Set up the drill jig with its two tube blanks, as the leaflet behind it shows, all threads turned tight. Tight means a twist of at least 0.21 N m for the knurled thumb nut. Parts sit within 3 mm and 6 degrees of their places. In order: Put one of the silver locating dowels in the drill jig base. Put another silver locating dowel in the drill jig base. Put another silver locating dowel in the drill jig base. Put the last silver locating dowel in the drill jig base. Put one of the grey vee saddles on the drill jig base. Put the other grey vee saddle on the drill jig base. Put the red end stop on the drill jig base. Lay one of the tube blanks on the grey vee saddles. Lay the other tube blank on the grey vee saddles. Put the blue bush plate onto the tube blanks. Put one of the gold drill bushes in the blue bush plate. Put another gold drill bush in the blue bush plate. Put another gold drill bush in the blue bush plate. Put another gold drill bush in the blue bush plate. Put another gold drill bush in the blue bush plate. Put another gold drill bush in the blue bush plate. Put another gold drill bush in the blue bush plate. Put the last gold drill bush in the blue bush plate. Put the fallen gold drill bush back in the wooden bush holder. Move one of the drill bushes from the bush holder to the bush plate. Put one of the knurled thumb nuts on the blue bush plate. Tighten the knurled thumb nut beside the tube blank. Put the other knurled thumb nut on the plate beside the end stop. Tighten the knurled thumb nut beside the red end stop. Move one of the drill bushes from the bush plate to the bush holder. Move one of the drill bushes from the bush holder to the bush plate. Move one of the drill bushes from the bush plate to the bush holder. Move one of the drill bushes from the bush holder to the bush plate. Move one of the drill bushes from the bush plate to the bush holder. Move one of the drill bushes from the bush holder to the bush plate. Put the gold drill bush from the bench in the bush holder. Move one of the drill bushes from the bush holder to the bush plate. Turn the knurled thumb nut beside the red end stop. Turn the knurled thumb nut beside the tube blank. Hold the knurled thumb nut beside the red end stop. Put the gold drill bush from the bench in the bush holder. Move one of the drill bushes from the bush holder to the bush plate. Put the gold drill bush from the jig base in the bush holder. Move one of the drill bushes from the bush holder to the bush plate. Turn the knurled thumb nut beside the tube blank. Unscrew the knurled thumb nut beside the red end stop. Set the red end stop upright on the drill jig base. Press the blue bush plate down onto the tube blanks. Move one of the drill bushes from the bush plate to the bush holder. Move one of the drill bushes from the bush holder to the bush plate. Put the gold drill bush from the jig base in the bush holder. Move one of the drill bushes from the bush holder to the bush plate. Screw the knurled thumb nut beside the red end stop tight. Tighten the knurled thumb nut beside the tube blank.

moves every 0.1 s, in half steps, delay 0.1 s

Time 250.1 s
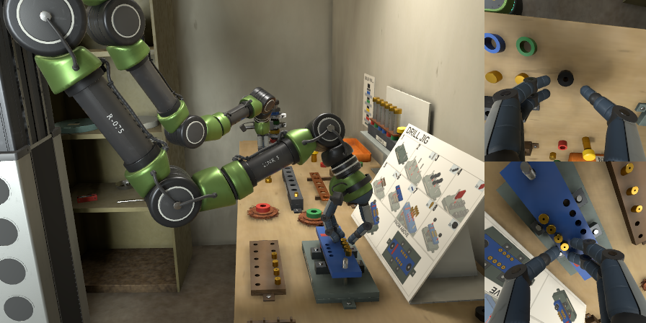C517 R552613474492600503412491547015t500482645i512517647m488512645e462578454 L517619662501600500501500600045t500532645i512469647m488469647e454574585

Rt500499500m500504501
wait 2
R498496496m500501500
R498480496
R493462499
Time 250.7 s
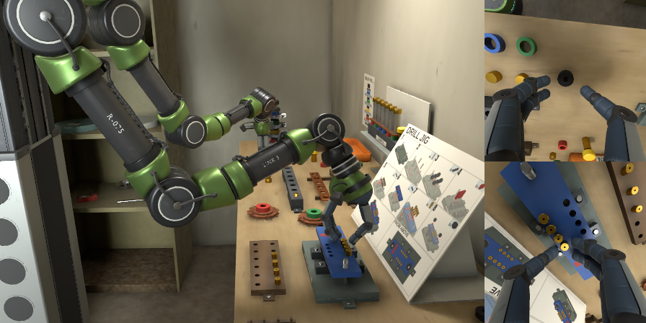C517 R552613474492600503412491547019t500481645i512518647m488517647e462578454 L517619662501600500501500600045t500532645i512469647m488469647e454574585

R468454506
R436458515
R400476523499500498500
R378494527
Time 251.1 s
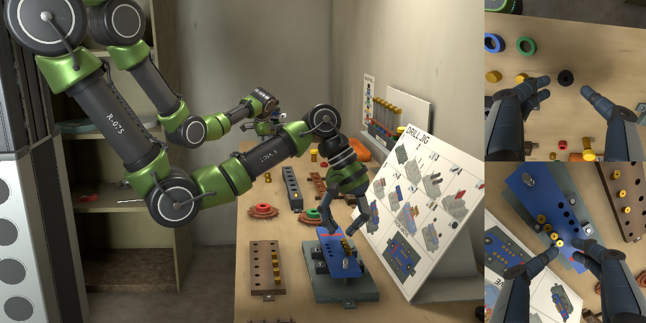C517 R549608475492600503412492547019t500481645i512518647m488518647e461578454 L517619662501600500501500600045t500532645i512469647m488469647e454574585

R366514530500500496500
R366530530
R376548528
R389562523499500498500
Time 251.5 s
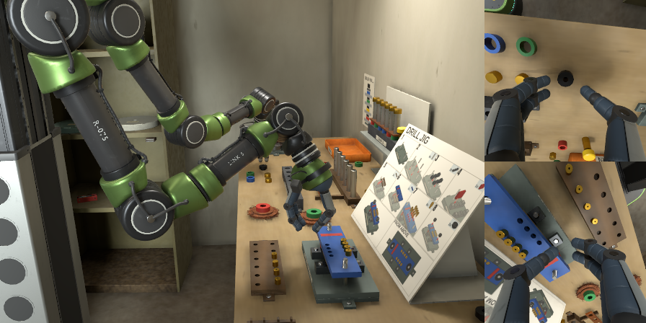C517 R530608480494600503412494547019t500481645i512518647m488518647e446584452 L516619662501600500501500600045t500532645i512469647m488469647e454574585

R417572517
R445576510
R470568503
R487556500502500499500
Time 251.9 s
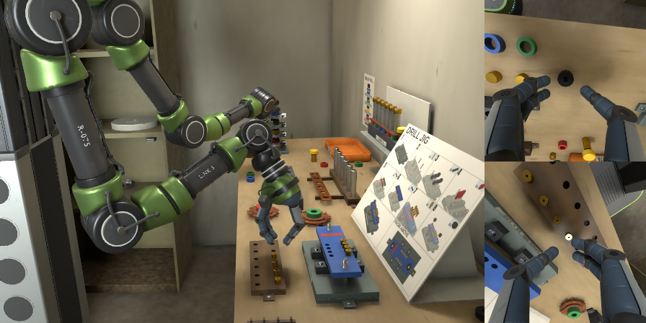C517 R516618484495600502412495548019t500481645i512518647m488518647e433587447 L516619662501600500501500600045t500532645i512469647m488469647e454574585

R495534498
hold
hold
hold
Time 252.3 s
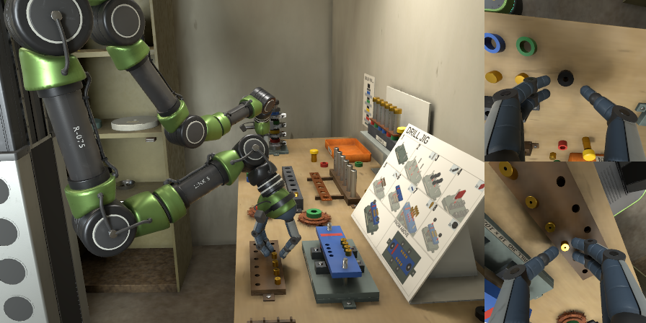C517 R515626484496600503412495548019t500481645i512518647m488518647e430588446 L517619662501600500501500600045t500532645i512469647m488469647e454574585

hold
Rt500504500i500495500m500495500
hold
Rt500504500i500494500m500495500
Rt500504501i500494500m500495500
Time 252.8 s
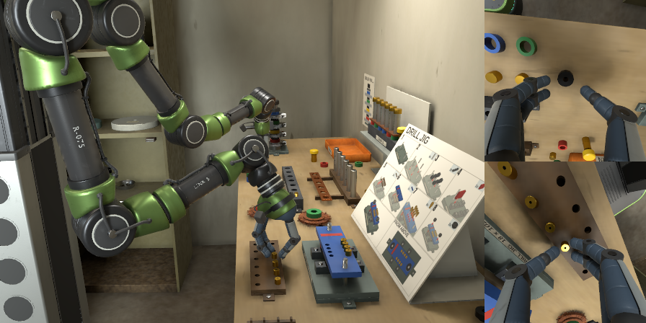C517 R515626484496600503412495548014t500484645i512515647m488515647e430588446 L517619662501600500501500600045t500532645i512469647m488469647e454574585

Rt500499500i500494500m500495500
R497500499i500494500m500495500
Ri500500499m500495500
Rm500495500
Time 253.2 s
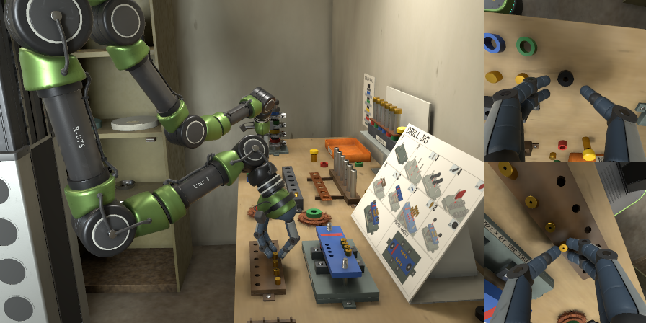C517 R515626484496600503412495548008t500484646i512510648m488509647e430588446 L516619662501600500501500600045t500532645i512469647m488469647e454574585

Rt500504499i500495498m500499499
Rt500507498i500493498m500498498
R499486498t500504499i500495499m500501499
R498464496
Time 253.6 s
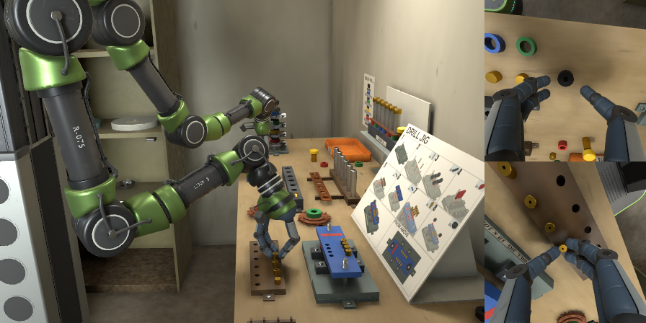C517 R515626484496600503412495548006t500484645i512509647m488505646e430588446 L517619662501600500501500600045t500532645i512469647m488469647e454574585

R510436489498500496500
R532412474497500493500t500502499
R556408456495500489500
R579416438492500488500
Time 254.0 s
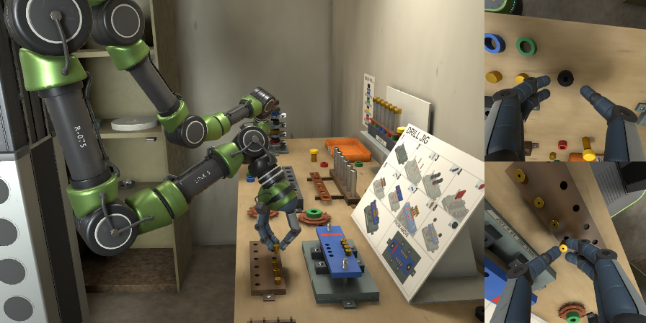C517 R516618483497600502412497548005t500485645i512509647m488506646e432587447 L516619662501600500501500600045t500532645i512469647m488469647e454574585

R593436425492500488500
R599454420492500488500
R597476424494500487500
R585494431494500487500
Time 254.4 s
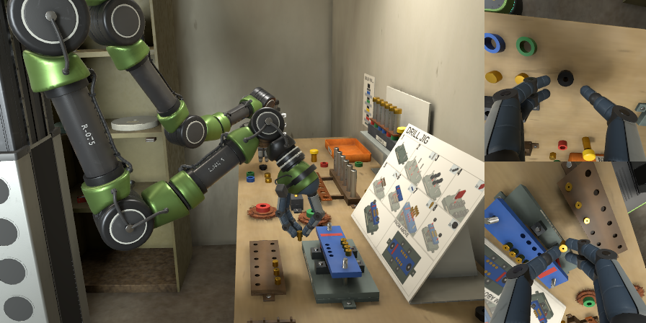C517 R529607473503600499412503547005t500485645i512509647m488506646e440586449 L517619662501600500501500600045t500532645i512469647m488469647e454574585

R566510447
R542522463497500493500t500503499i500494498m500499500
R523524478497500495500
R508518489t500502500i500495498m500500501
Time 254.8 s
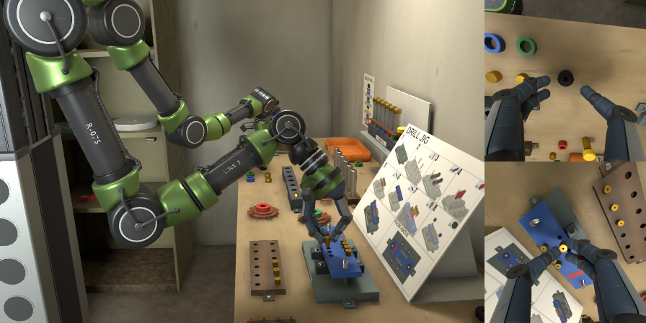C517 R541608464508600496412509547005t500485645i512509647m488506646e445585448 L517619662501600500501500600045t500532645i512469647m488469647e454574585

Rm500501500
hold
hold
hold
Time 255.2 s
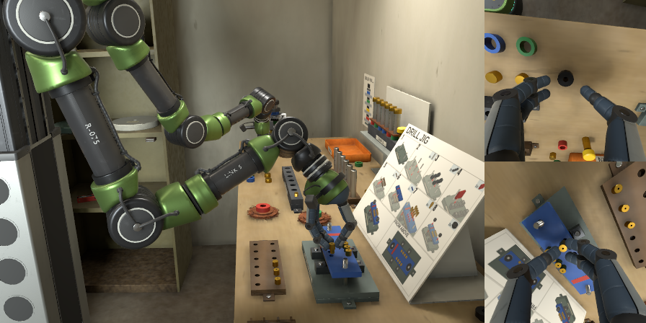C517 R542610463509599495412511547006t500485645i512509647m488507646e444585448 L516619662501600500501500600045t500532645i512469647m488469647e454574585

R496500500499500489500
R492502502498500481500
R489506501498500481500
R491510500
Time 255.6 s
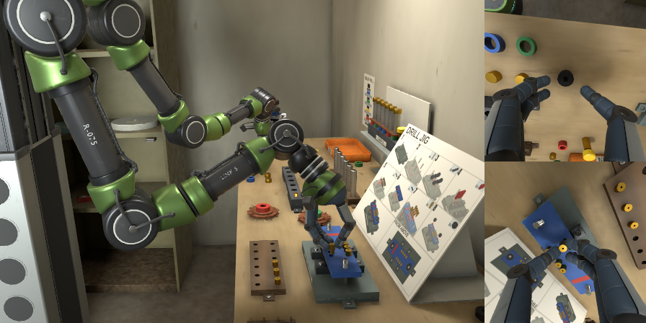C517 R542610463515599495413515547006t500485645i512509647m488507646e442585447 L517619662501600500501500600045t500532645i512469647m488469647e454574585

R493508499
R496506500
R499504498506500508500
R503502496510500517500
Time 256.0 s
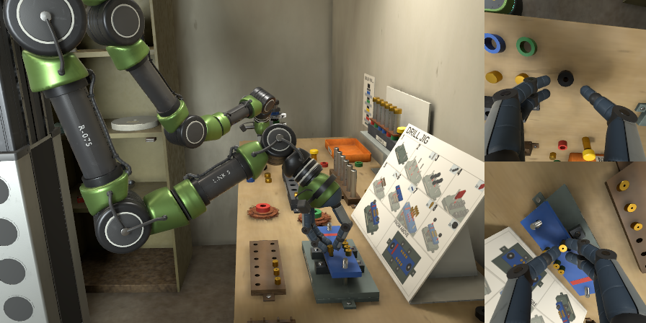C517 R541612463518598494414519547006t500485645i512509647m488507646e439586446 L516619662501600500501500600045t500532645i512469647m488469647e454574585

R506500495513500523500
R506500495513500523500
hold
hold
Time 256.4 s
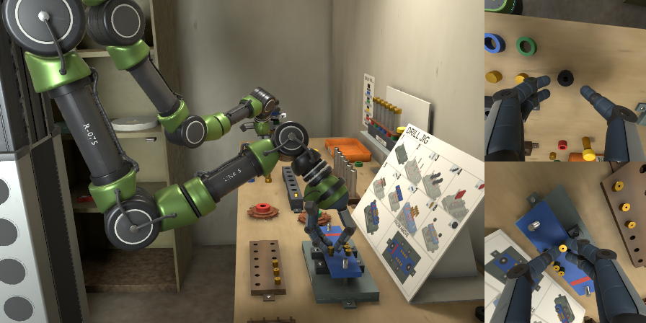C517 R542612463507600500412506548006t500485645i512509647m488507646e443585447 L517619662501600500501500600045t500532645i512469647m488469647e454574585

hold
hold
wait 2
R499504498
R499506498
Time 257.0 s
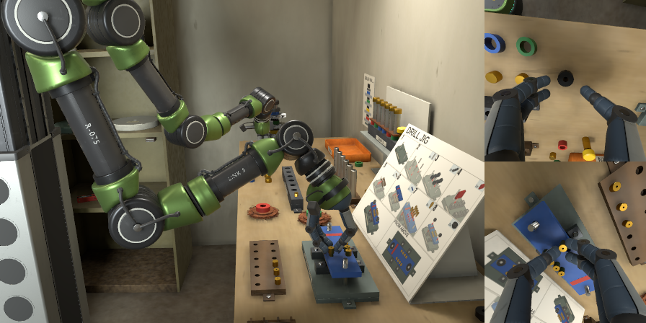C517 R542612463505600502412504548006t500485645i512509647m488507646e445585447 L516619662501600500501500600045t500532645i512469647m488469647e454574585

R498506496
hold
hold
hold
